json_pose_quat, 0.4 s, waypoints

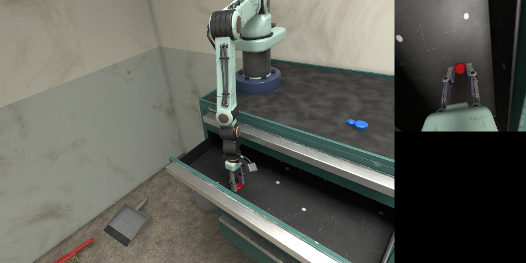R 141 -322 779, 7 0 -100, 0 -100 0, 24. Camera 508 -749 1375, -64 53 -55, 70 70 -15
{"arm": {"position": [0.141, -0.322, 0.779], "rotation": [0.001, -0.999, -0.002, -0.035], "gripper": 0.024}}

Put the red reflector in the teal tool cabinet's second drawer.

{"arm": {"position": [0.141, -0.322, 0.778], "gripper": 0.044}}
